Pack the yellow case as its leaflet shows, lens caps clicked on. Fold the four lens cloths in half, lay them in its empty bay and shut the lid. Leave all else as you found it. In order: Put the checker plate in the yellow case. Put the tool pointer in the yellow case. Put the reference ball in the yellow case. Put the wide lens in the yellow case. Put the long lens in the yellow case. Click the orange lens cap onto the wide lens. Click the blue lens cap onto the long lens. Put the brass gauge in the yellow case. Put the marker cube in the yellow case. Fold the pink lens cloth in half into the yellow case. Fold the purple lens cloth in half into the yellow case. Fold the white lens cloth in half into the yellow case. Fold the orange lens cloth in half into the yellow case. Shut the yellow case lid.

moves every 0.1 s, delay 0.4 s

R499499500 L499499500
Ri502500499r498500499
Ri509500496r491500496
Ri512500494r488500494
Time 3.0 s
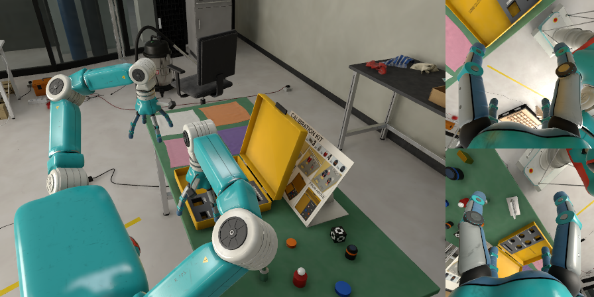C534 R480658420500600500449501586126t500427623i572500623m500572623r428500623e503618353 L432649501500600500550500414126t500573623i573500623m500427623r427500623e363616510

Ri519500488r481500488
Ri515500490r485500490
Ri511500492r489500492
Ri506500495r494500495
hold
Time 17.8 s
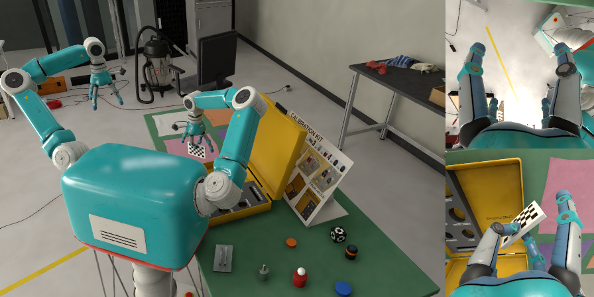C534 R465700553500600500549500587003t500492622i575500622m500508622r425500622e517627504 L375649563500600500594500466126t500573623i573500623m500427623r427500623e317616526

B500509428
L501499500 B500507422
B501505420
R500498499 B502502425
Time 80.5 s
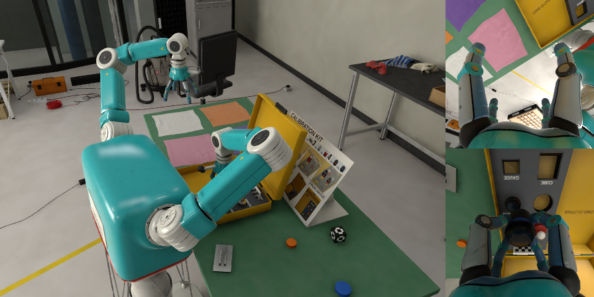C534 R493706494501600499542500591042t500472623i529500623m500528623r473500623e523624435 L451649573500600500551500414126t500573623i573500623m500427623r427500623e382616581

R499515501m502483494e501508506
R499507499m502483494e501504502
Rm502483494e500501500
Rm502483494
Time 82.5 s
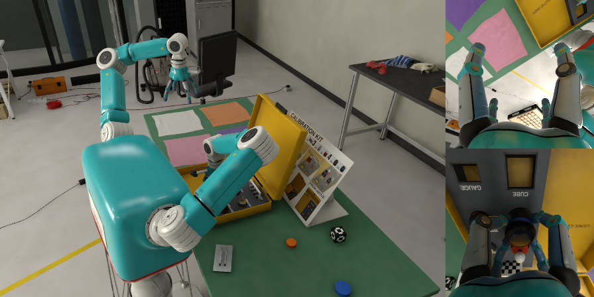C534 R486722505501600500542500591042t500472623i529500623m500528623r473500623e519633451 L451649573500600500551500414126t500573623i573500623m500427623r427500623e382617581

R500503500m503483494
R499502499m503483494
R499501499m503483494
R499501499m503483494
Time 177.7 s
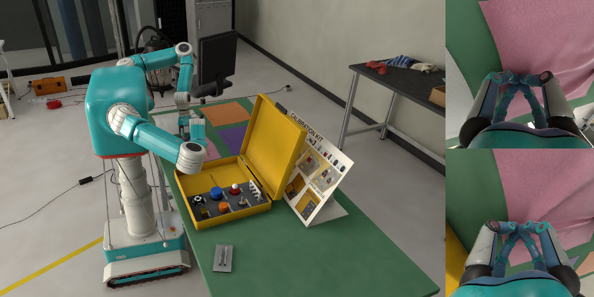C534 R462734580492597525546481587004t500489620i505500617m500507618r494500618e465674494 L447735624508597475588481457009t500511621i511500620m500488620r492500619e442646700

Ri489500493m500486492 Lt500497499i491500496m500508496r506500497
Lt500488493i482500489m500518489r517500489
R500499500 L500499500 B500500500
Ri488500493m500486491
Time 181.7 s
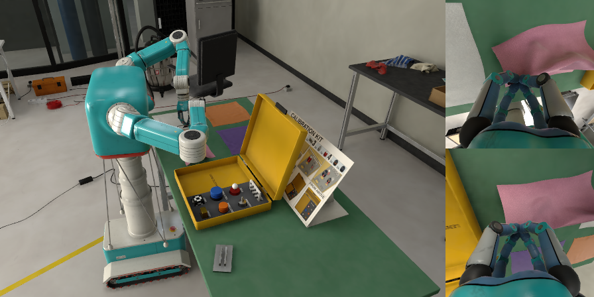C534 R462713580493598521546484587000t500493620i505500619m500507619r495500619e467662495 L447713625507597479589484457002t500507620i509500620m500492620r495500619e437631702

R500488502499500500500t500499503i503500504m500502503r498500504 L500487501501500500500m500518488
R499494501i502500504m500501503 Lr515500490
Rt500503501i499500502m500498502r502500502
Rt500505500i496500500m500496500r504500500
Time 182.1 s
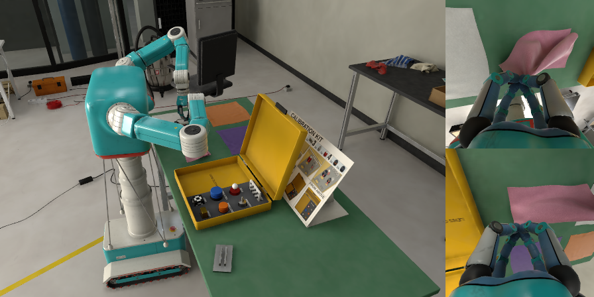C534 R462706581494598519546486588000t500493620i505500619m500507620r494500619e468658498 L447706626506598481589486456002t500507620i509500621m500492620r495500619e435627703

Rt500506500i495500500m500495500r506500500
Rt500505499i495500499m500495499r505500499
Rt500506496i492500496m500492496r508500495
Rt500507496i491500496m500491496r510500495
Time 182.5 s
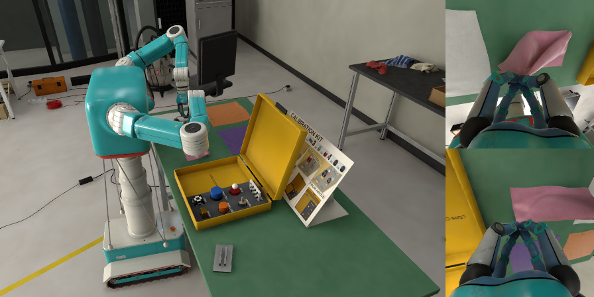C534 R463704581494598518546486588005t500491624i509500623m500509624r492500624e469656499 L447704626506598482589486456001t500506620i509500621m500492620r496500619e434625703

hold
Rt500507497i492500496r509500496
hold
hold
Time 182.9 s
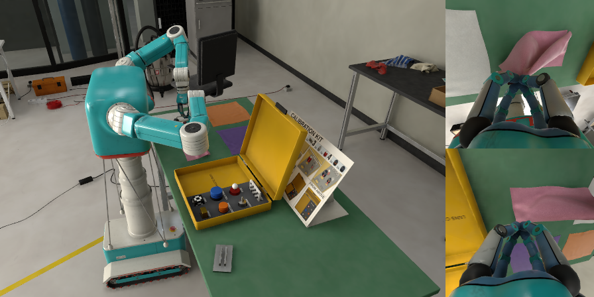C534 R463704581494598518546486588001t500493624i507500624m500508624r493500624e469656499 L447704626506598482589486456001t500506620i509500621m500492620r496500619e434625703

Ri493500496r508500496
hold
hold
Rt500506496
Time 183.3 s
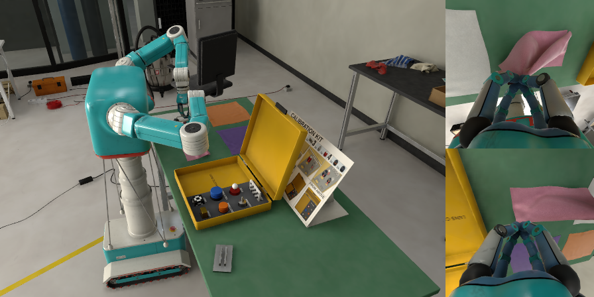C534 R463704581494598518546486588001t500493625i507500624m500507624r493500625e469656499 L447704626506598482589486456001t500506620i509500621m500492620r496500619e434625703

hold
Rm500493496
R500499501t500505497i495500497m500494496r506500496
R501500502500499501500t500503498i497500498m500496497r503500497
R502502503500497502500t500495499i505500499m500504499r495500499
R503503504501496502500t500496499i504500499m500503499
R505504505501496502500t500493500i508500500m500507500r492500500
R506505507501495503500t500497500i504500500m500503500r496500500
R507506508500494504500t500494500i507500500m500507500r493500500
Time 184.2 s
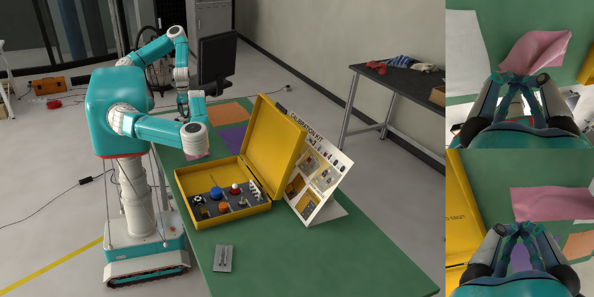C534 R463704581493598518545487588002t500493624i507500624m500508624r493500624e469656499 L447704626506598482589486456001t500506620i509500621m500492620r496500619e434625703

R507507508500494504500t500498500i502500500m500503500r497500500
R506507508501494504500t500494500i506500500m500507500r494500500
R506506507501494504500t500498500i502500500m500503500r498500500
R507506507501494503500t500494500i506500500m500506500r494500500
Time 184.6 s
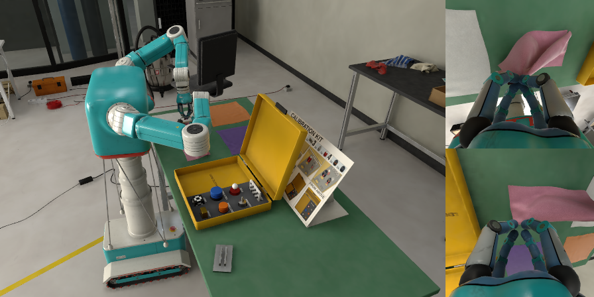C534 R465707584488597519540487591013t500486623i513500623m500513623r487500623e470659501 L447704626506598482589486456001t500506620i509500621m500492620r496500619e434625703

R507506508501495503500t500498500i502500500m500502500r498500500
R506506508501495504500t500494500i507500500m500507500r493500500
R506506508501494504500t500498500i503500500m500503500r497500500
R506507508501494503500t500493500i507500500m500507500r493500500
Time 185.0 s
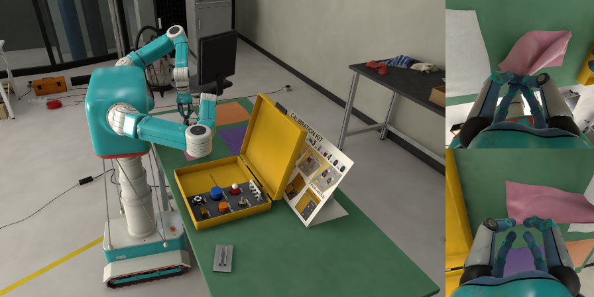C534 R468710587480596518532489594023t500481623i518500623m500518623r482500623e472662505 L447704626506598482589486456001t500506620i509500621m500492620r496500619e434625703

R506507508500494504500t500497500i503500500m500502500r497500500
R506507506500494504500t500493500i507500500m500507500r493500500
R505507506501494503500t500498500i503500500m500503500r498500500
R503508505501495503500t500496500i505500500m500505500r495500500
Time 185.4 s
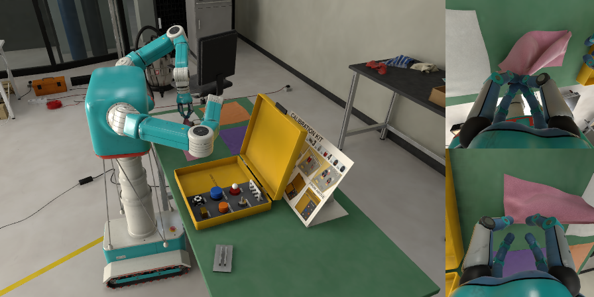C534 R471713590473595518525489596033t500477623i523500623m500523623r477500623e473666509 L447704626506598482589486456001t500506620i509500621m500492620r496500619e434625703

R502509504
R500511503
R499511502
R498512501
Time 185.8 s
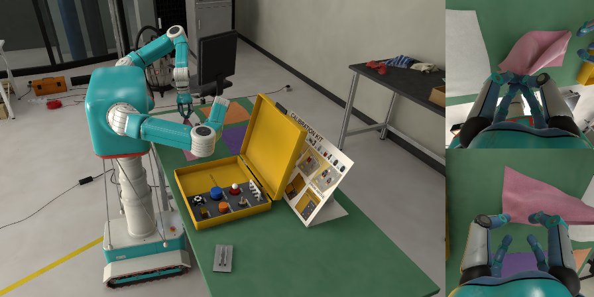C534 R474717593466593516517490598044t500471623i528500623m500528623r471500623e475669514 L447704626506598482589486456001t500506620i509500621m500492620r496500619e434625703

R497512501
R497511501
R497511501
R497510500
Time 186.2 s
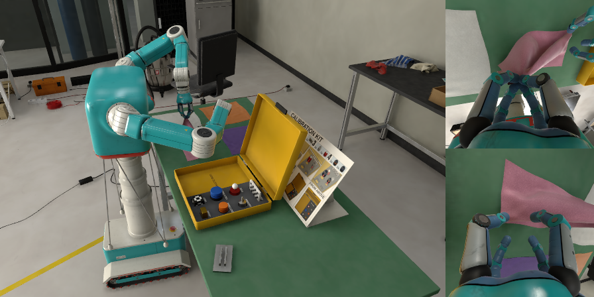C534 R474722595464592515514490598049t500469623i531500623m500531623r468500623e475672517 L447704626506598482589486456001t500506620i509500621m500492620r496500619e434625703

R498509500
R498506500
R498504500
R499502500
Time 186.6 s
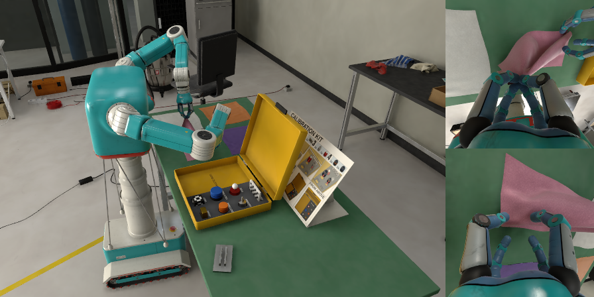C534 R473727595464592515515490598049t500469623i531500623m500531623r468500623e474675517 L447704626506598482589486456001t500506620i509500621m500492620r496500619e434625703

hold
hold
hold
hold
